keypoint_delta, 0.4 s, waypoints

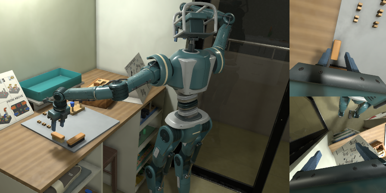R 277 397 1811, -1 100 0, -61 -1 -79, 110. L -412 774 1181, -18 98 10, 53 1 85, 46. Base. Camera 869, 3 43 90, 100 -7 0

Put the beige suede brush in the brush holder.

R500500500 L500544496498501500499500499 B500500500
